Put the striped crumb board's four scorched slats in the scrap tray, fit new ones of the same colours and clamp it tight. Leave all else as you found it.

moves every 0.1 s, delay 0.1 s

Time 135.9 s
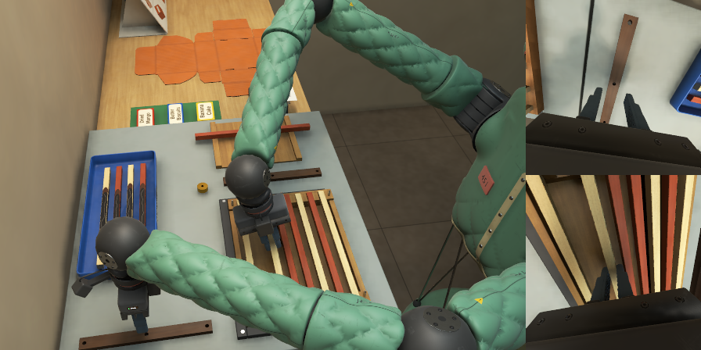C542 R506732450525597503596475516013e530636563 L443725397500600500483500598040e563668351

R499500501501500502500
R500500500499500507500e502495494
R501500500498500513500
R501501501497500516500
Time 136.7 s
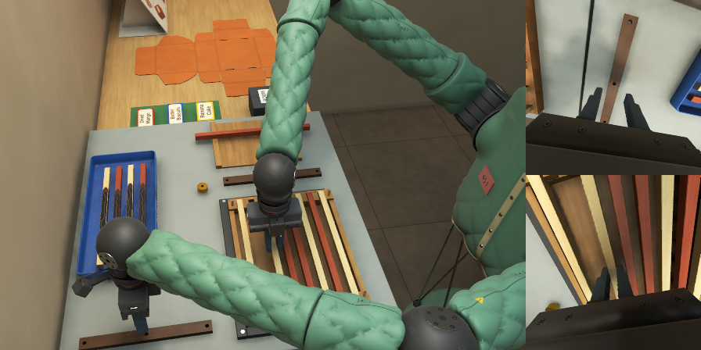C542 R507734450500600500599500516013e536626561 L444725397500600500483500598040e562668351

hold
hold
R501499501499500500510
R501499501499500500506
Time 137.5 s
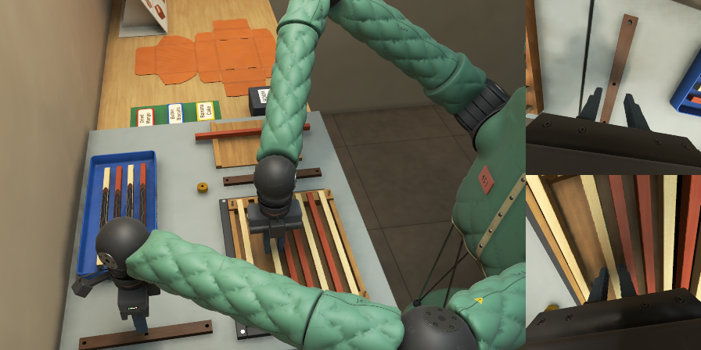C542 R506735450500600500599500516019e536626561 L443725397500600500483500598040e563668351

R501487501
R501475502
R500466507500498500500
R498467526500491500500
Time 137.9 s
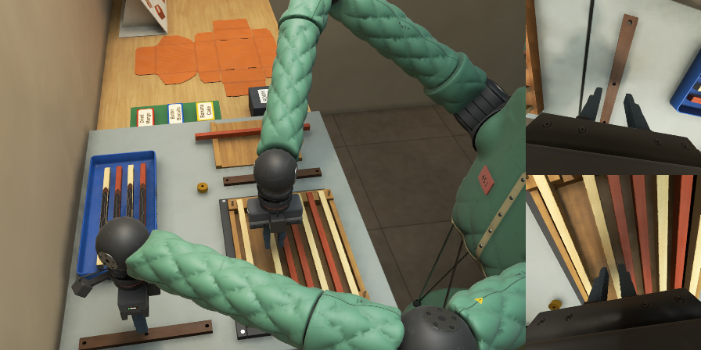C542 R506727450500600500599500516019e539623565 L443725397500600500483500598040e563668351

R495474546500484500509
R493485558500478500500
R493495562500474500500
R493500563500473500500e506525556
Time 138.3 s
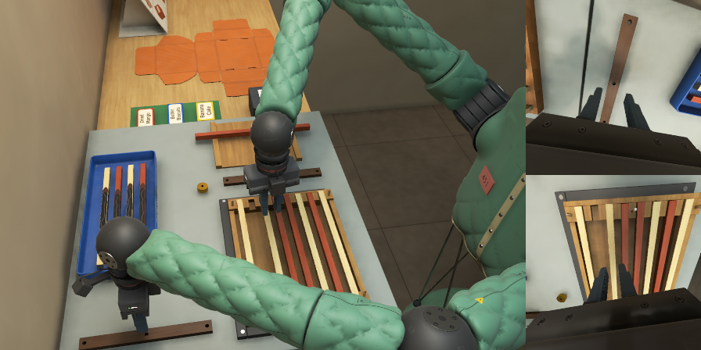C542 R504718467500600500593500538027e542625583 L443724397500600500483500598040e562668351

R492500563500472500500e510526555
R493499563500471500500e512528554
R493499564501471500500
R493499563501472501500
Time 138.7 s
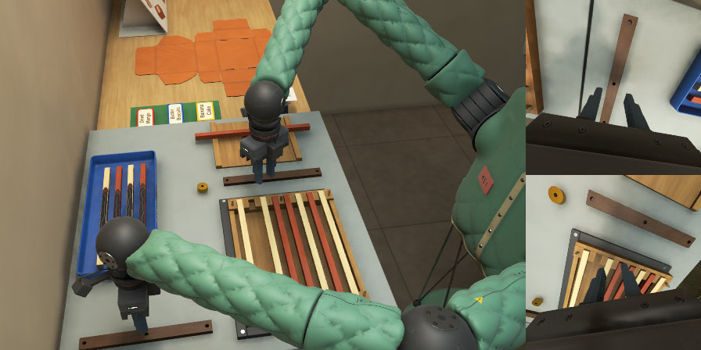C542 R501718495500600499569501573028e549635610 L443725397500600500483500598040e563668351

R493499562501472501500e517530546
R493499562501472500500e520529543
R493498562500471500500e522529540
R493499562500471500500e523529537
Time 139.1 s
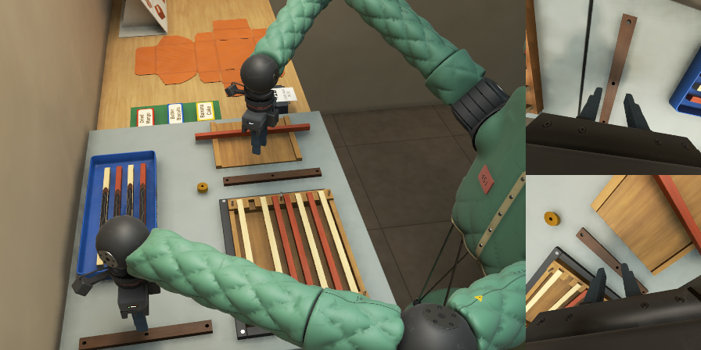C542 R497719526500600499527501596028e562651638 L443725397500600500483500598040e562668351

R493498561501472500500
R493499557501477500500
R494499549501484500500
R496499535501491501500e511514513
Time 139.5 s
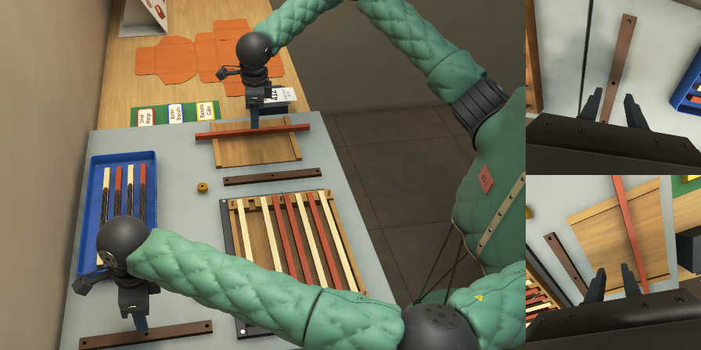C542 R494719550500600499492501600028e571661650 L443724397500600500483500598040e563668351

R499499519e505504505
R500499508500499500500
hold
R501498499
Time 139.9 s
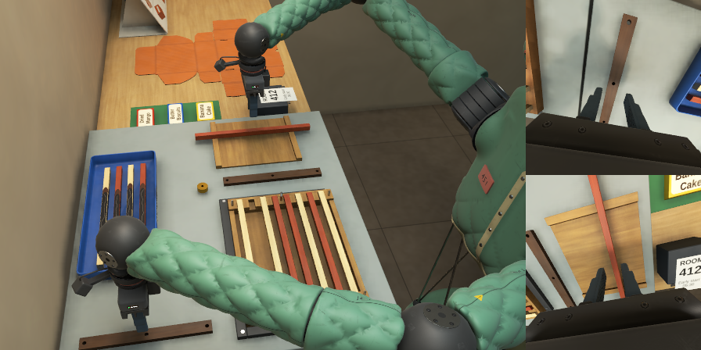C542 R492719561500600499484501599028e577666656 L443724397500600500483500598040e563668351

hold
hold
hold
hold
R502498497
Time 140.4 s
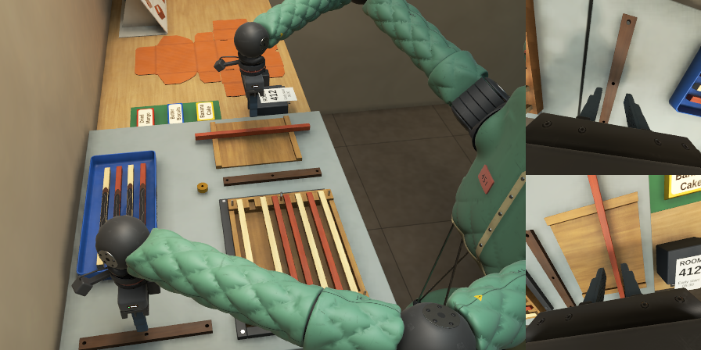C542 R492719561500600499484501599028e577666656 L443725397500600500483500598040e562668351

hold
hold
R501498499
hold
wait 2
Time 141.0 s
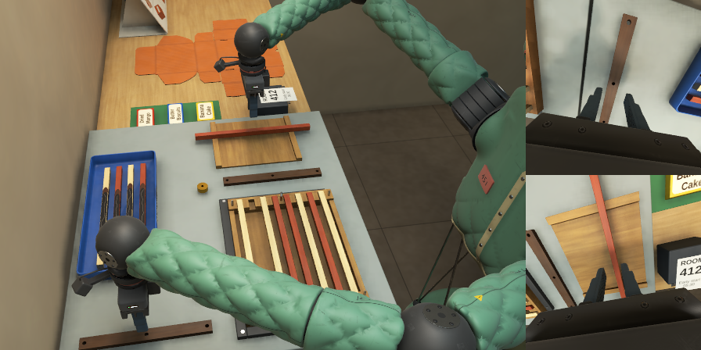C542 R492719560500600499484501599028e577665655 L443725397500600500483500598040e562668351

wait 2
R502503499
R502509499
R501519500501500500500
R501527500
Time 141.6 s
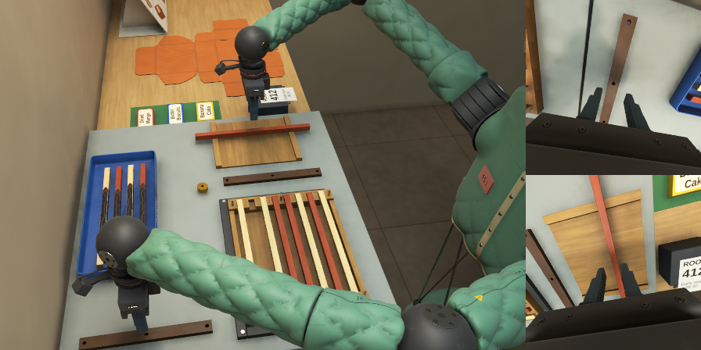C542 R492724560500600500484500599028e576667655 L443725397500600500483500598040e562668351

R501528499
R501523499e491516499
R502516499e492514499
R501509500
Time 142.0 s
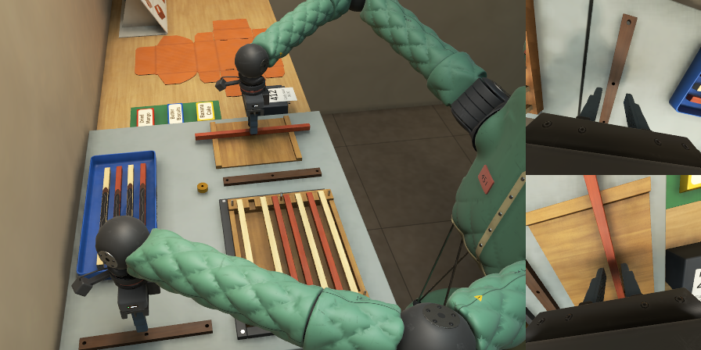C542 R492735560500600500484500599028e575672656 L443725397500600500483500598040e562668351

R501502499
hold
hold
hold
hold
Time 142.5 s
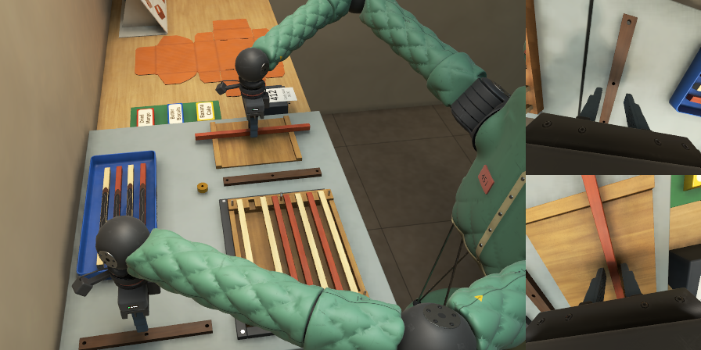C542 R492736560500600500484500599028e574673656 L443725397500600500483500598040e563668351

hold
R501498499500500500479
hold
hold
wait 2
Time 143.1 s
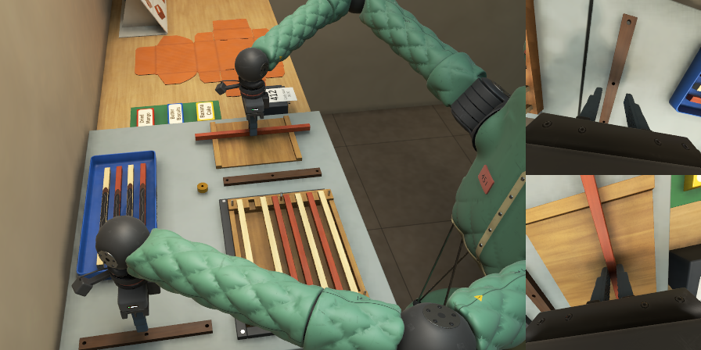C542 R492736560500600500484500599013e574673656 L443725397500600500483500598040e562668351

hold
R501494500
R501487500
R502473497500502500500
R502458492500504500500
R503456478501510499500e484475481
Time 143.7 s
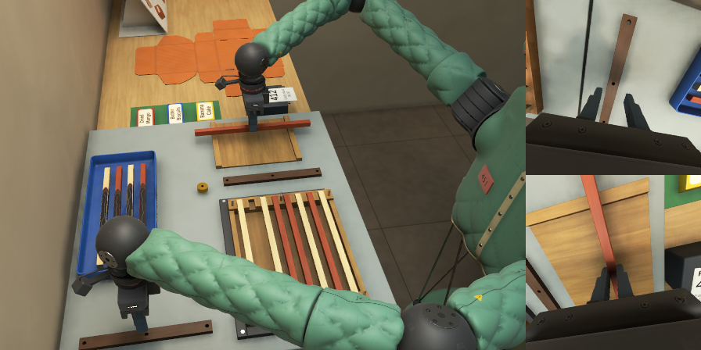C542 R492731560500600500485500599013e575672656 L443725397500600500483500598040e563668351

R504465457501518497500e472466468
R504479442502523496500e463467459
R505490436502526496500e460470453
R505497435502527496500e461473450
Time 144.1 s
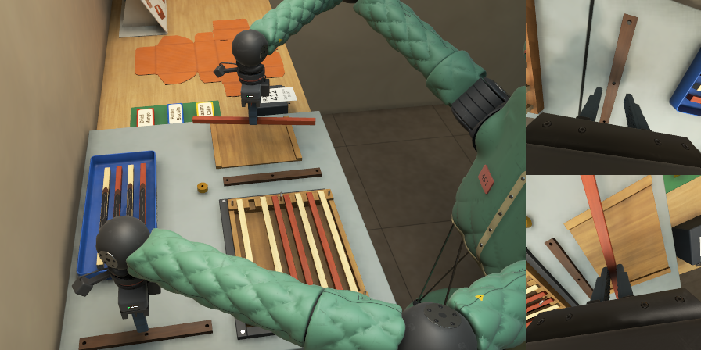C542 R493716543504600501509499600013e566659645 L443724397500600500483500598040e563669351

R506498435502527497500e462474446
R506498434502527497500e464476444
R506498433503527497500e465478440
R505499435503527496500e468481439
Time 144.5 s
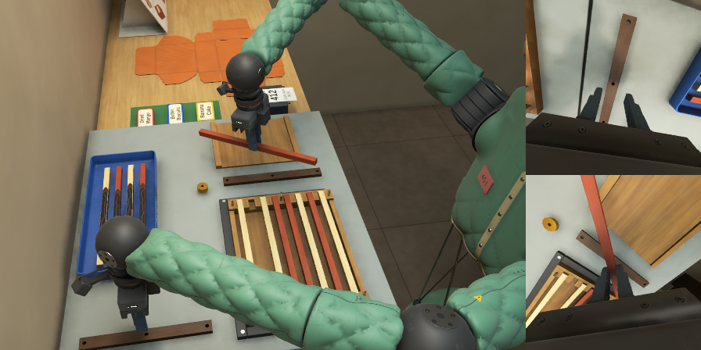C542 R496716511511599502553492585013e548644617 L443724397500600500483500598040e562668351

R505499434504527496500e471482436
R505498436504526497500e474485435
R506498434505527497500e477486432
R506498435505527497500e479489431
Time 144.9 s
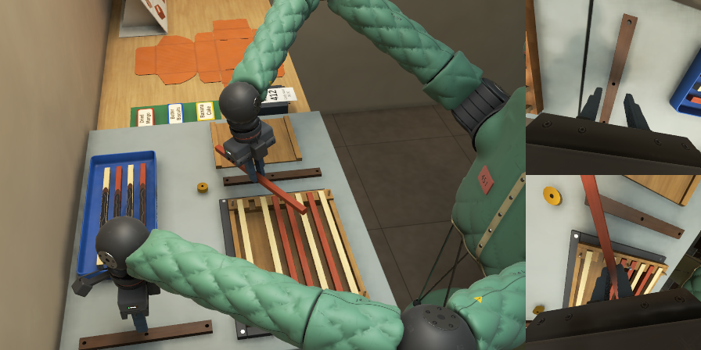C542 R497716486517598503578485560013e541637597 L443725397500600500483500598040e563668351

R505499436505526497500e482493431
R504503440505522497500e484498434
R504511447504516498500
R503516463502510499500
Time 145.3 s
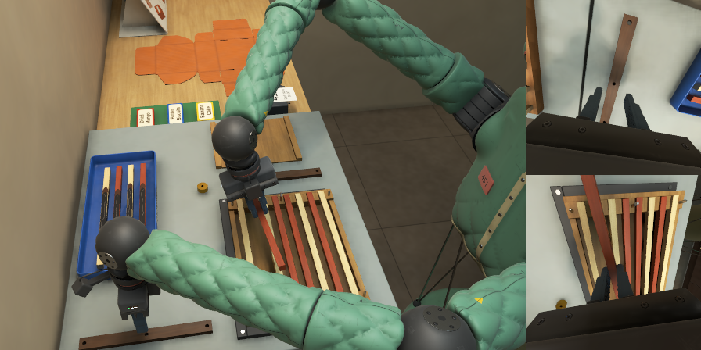C542 R499717454524597504595476522013e533631563 L443725397500600500483500598040e563668351

R502517485500504500500
R501512499
hold
hold
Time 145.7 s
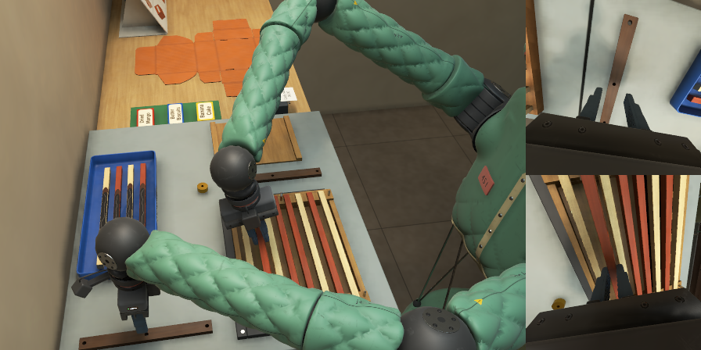C542 R500724447525597503596475516013e532633559 L443725397500600500483500598040e563668351

hold
R500499500
R500499501
hold
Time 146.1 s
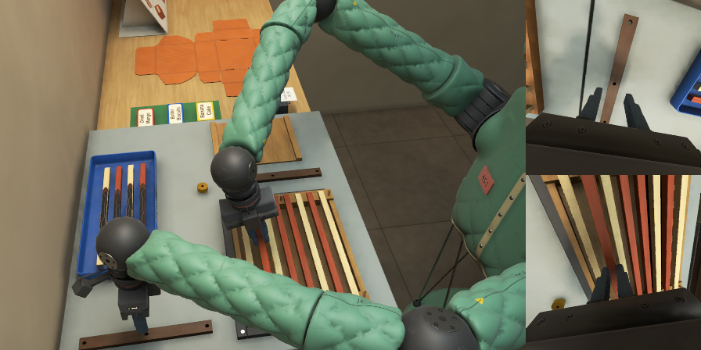C542 R500724447524597503596475516013e531633558 L444725397500600500483500598040e563668351

hold
hold
hold
hold
hold
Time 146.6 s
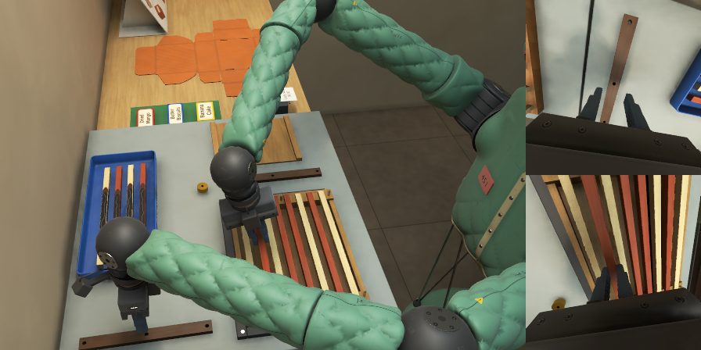C542 R500724447524597503596475516013e532633558 L443725397500600500483500598040e563668351

hold
R500499503
hold
R501499503
hold
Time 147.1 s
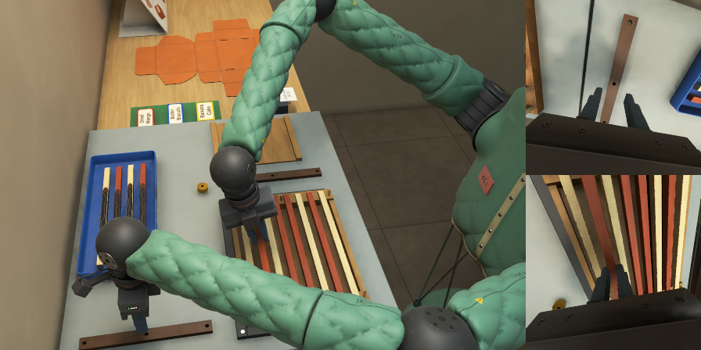C542 R499724447524597503596475516013e531633559 L443725397500600500483500598040e563668351

R501498501
hold
R501501501
R501505502
R501508502
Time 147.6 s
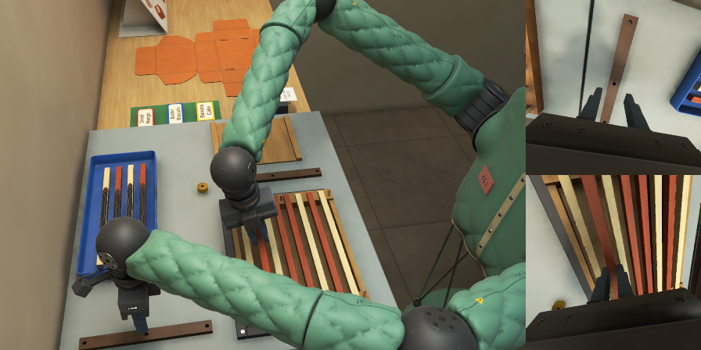C542 R499726448524597503596475516013e531634559 L443725397500600500483500598040e563668351

R501510501
R501510501
R501508501499500500500
R501505501
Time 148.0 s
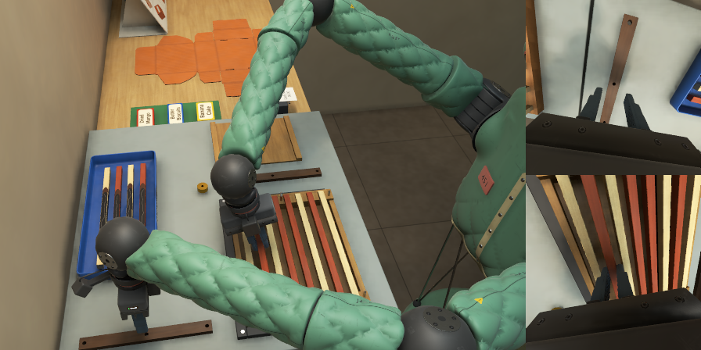C542 R499730448525597503596475516013e530635559 L443725397500600500483500598040e563668351

R501503501
R501501502
R500500504
R500500504501500500500
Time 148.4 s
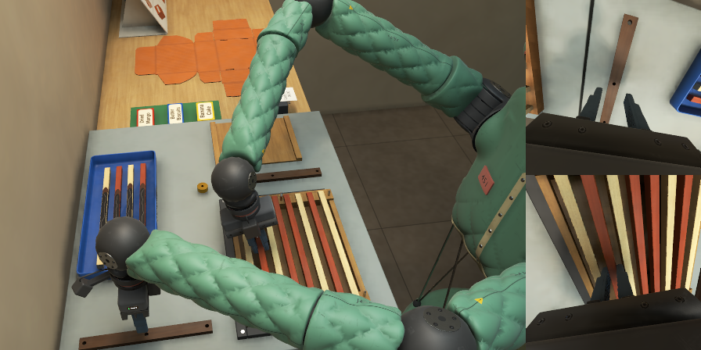C542 R499732448525597503596475516013e530636559 L443725397500600500483500598040e563668351

R500500502
hold
R499499500
R500500500499500505500
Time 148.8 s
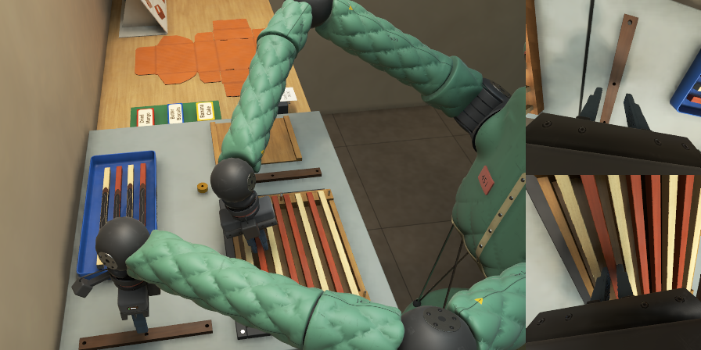C542 R499733448525597504596475516013e529636559 L443725397500600500483500598040e563668351

R501500500498500512500
R501501501497500516500
R501501501497500516500
R501502501498500511500
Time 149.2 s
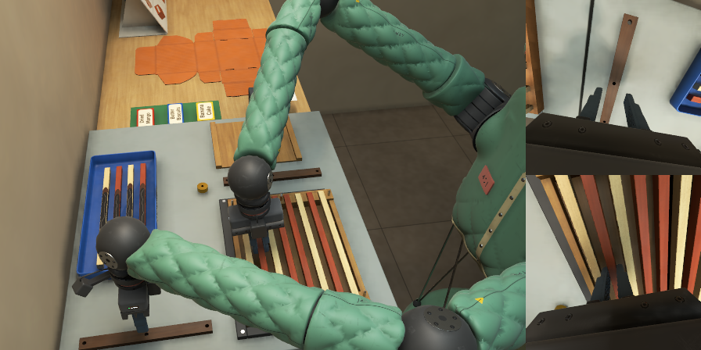C542 R499734448504600500599496516013e534629560 L444725397500600500483500598040e563668351

R501503501
R501502501
hold
hold
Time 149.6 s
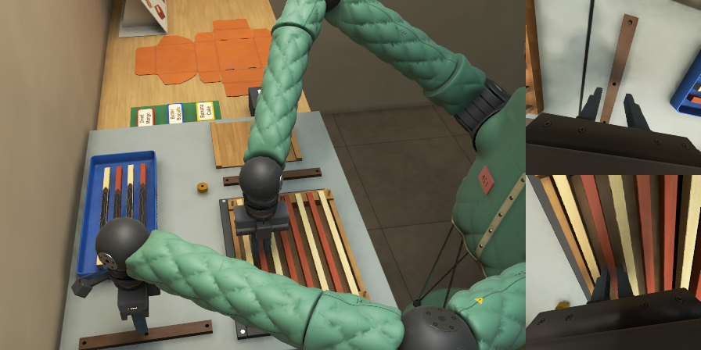C542 R499735448500600500599500516013e535628559 L443725397500600500483500598040e562668351

hold
R501499501500500500510
R501499501500500500506
hold
hold
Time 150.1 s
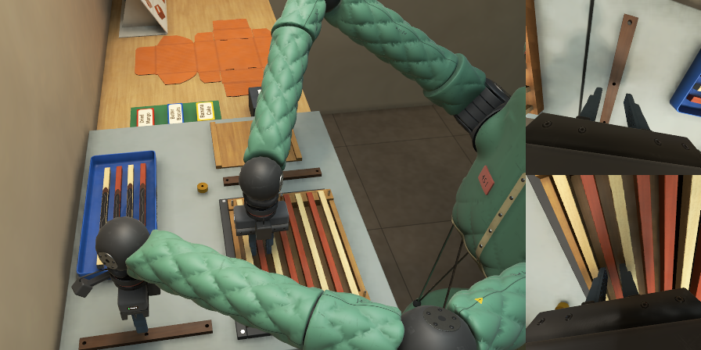C542 R499735448500600500599500516023e535628559 L443725397500600500483500598040e563668351

hold
hold
R501497501
R501492501
R501485501
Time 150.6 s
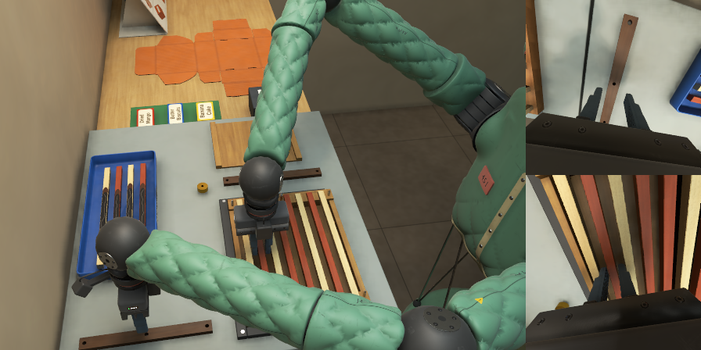C542 R499734448500600500599500516019e535627559 L443725397500600500483500598040e563668351

R501473502
R502465508500495500500
R503464525500484500500
R505472541500473500521
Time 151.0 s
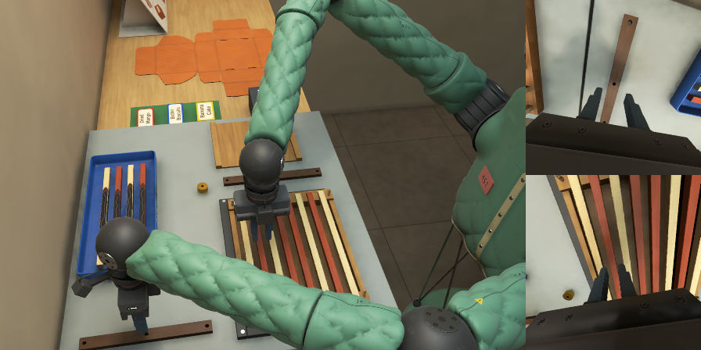C542 R500723450500600500597500522019e538624563 L443725397500600500483500598040e563668351

R505484551500467500500e503514550
R506494554500465500500
R506498552500465500500
R506499552501464500500
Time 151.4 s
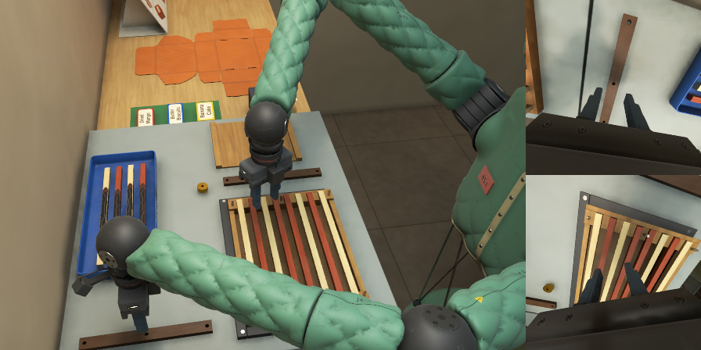C542 R502717473500600499574501567040e542628586 L443725397500600500483500598040e563668351

R507499553501464500500
R507499553500465500500e511525548
R507500553500465500500e514525546
R506501551501465500500e514527543
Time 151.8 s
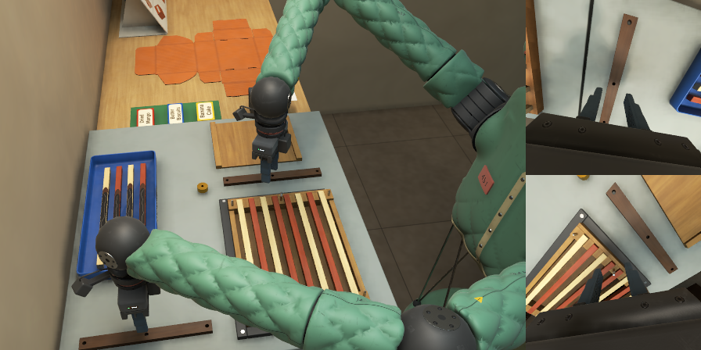C542 R504717496500600499529501596040e547638610 L443725397500600500483500598040e563668351

R506508548501468500500e513530539
R505514540501474500500e510528532
R503515523500485500500e503519516
R502512508500494500500
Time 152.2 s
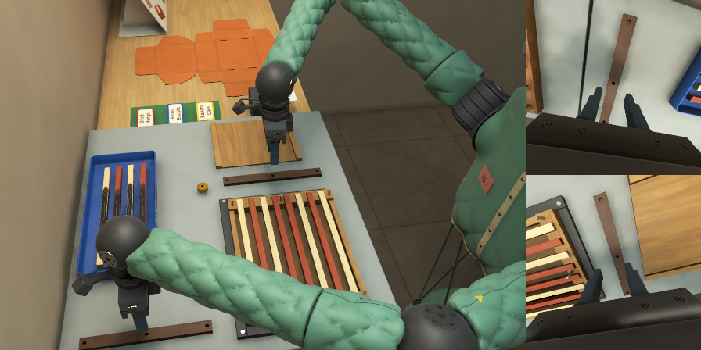C542 R506722515500600499486500599040e555650630 L443724397500600500483500598040e563668351

R502506500
R501501499
hold
hold
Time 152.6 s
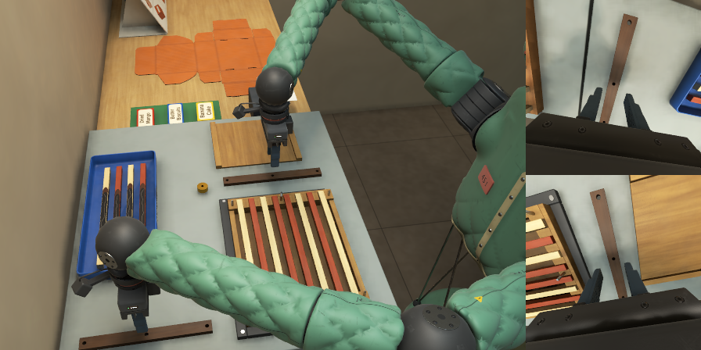C542 R506725516500600500483500599040e556652632 L443725397500600500483500598040e562668351

hold
hold
R502498498
R502498497
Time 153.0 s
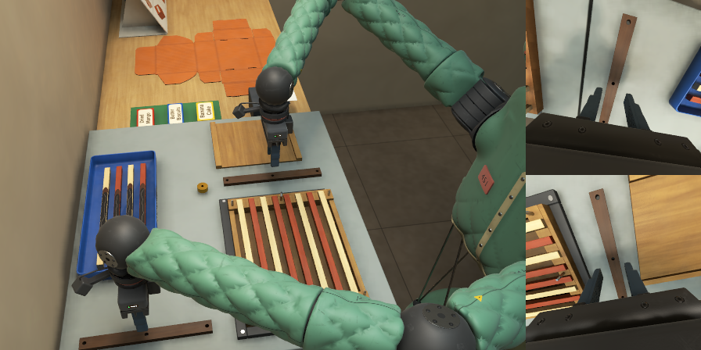C542 R506725517500600499484500599040e556652632 L443725397500600500483500598040e562668351

hold
hold
hold
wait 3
R501503499 L501503499
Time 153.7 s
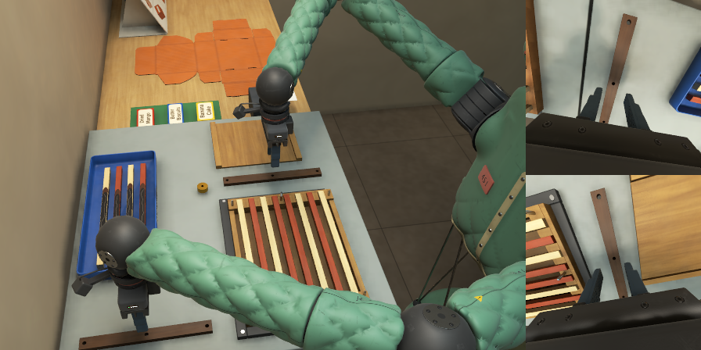C542 R507725516500600500484500599040e556652632 L443725397500600500483500598040e562668351

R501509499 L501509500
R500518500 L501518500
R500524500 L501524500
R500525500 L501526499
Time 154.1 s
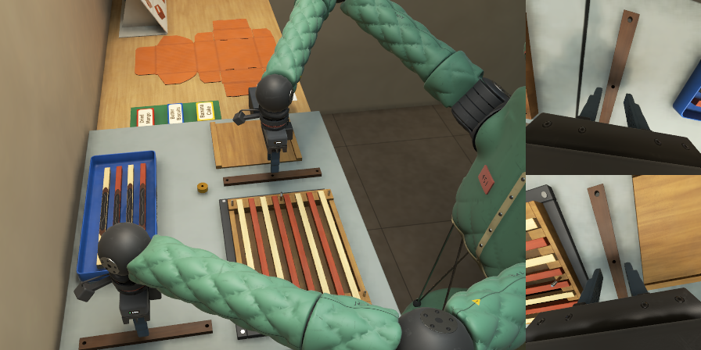C542 R506731516500600500484500599040e554654632 L443730397500600500483500598040e562670351

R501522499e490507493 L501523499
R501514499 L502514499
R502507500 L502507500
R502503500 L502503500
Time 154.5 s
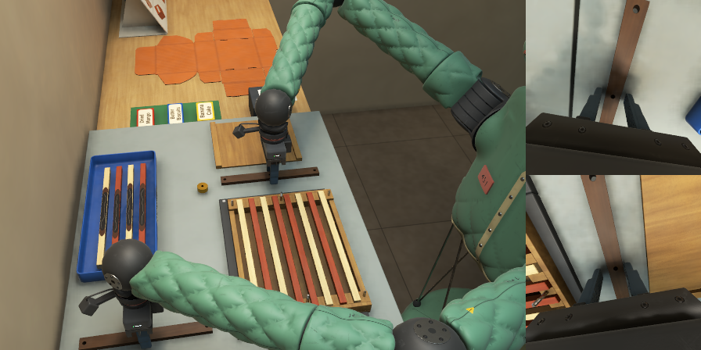C542 R506740516500600500484500599040e552657631 L443740397500600500483500598040e561675350

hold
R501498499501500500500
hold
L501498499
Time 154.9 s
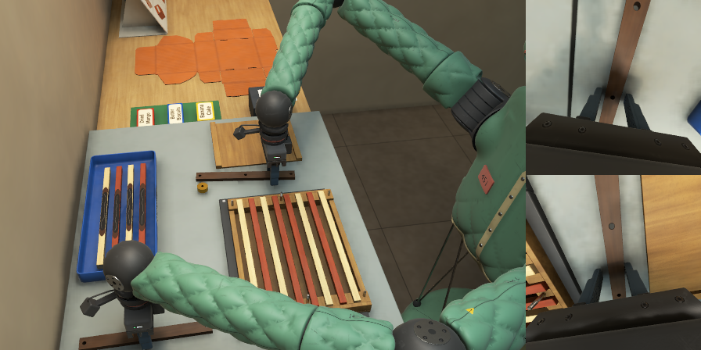C542 R506740516500600500484500599040e552657631 L443740398500600500483500598040e561676350

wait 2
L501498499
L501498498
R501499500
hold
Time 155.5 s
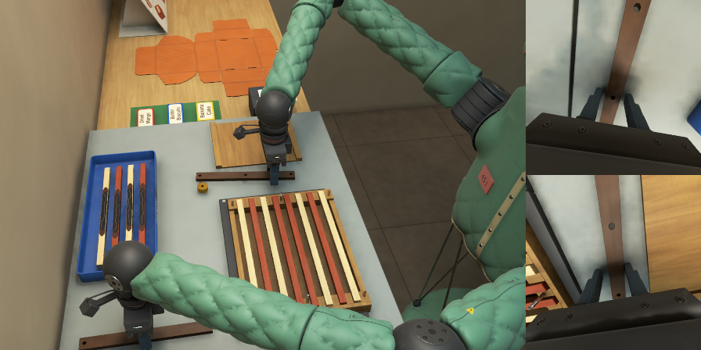C542 R506740516500600500484500599040e552657631 L443740397500600500483500598040e561676350

hold
R501498499
R501494499
R501488499
R501478500
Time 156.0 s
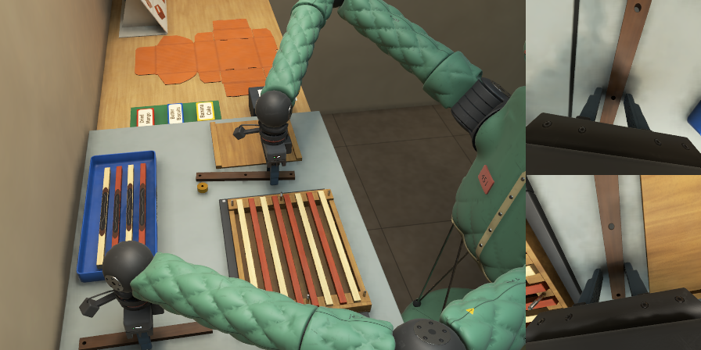C542 R506740516500600500484500599040e552657631 L443740397500600500483500598040e561676350

R502467500
R502466499e503490497
R502473498e501491496
R501484498500499500500e498496496
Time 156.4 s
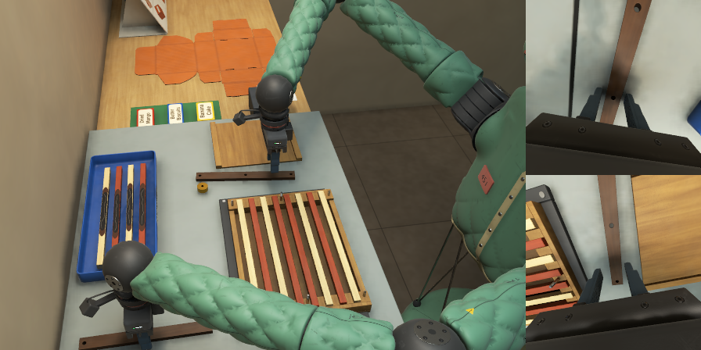C542 R506727516500600500484500599040e555652632 L443740397500600500483500598040e561676350

hold
R501498500500500500500
hold
hold
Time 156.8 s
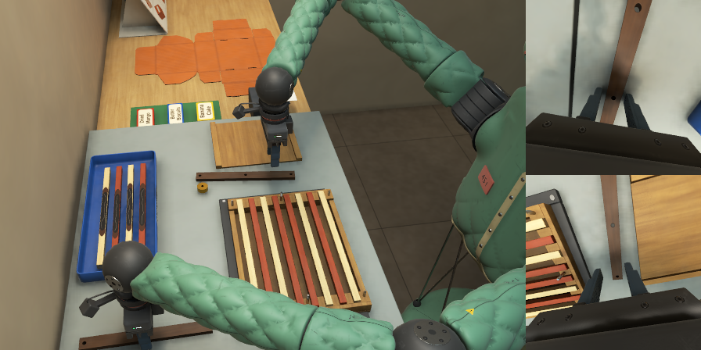C542 R506725516500600500483500599040e556652632 L443740397500600500483500598040e561676350

L502498499
hold
hold
R493499499500501500500
R484499500500503500500
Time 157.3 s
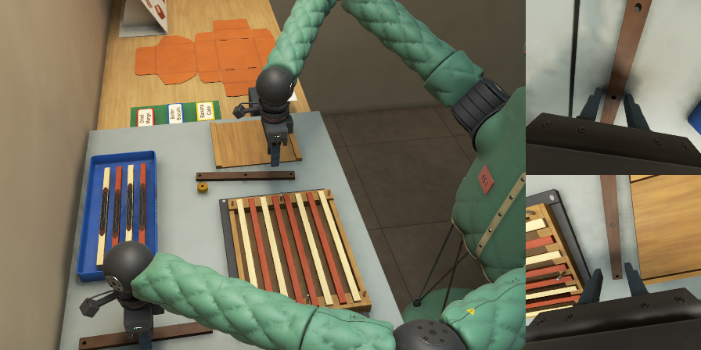C542 R506724516500600500483500599040e556652632 L443740397500600500483500598040e561676350

R471499500500507500500
R463499500500509500500e485500483
R468499500500507500500
R479498500500504501500
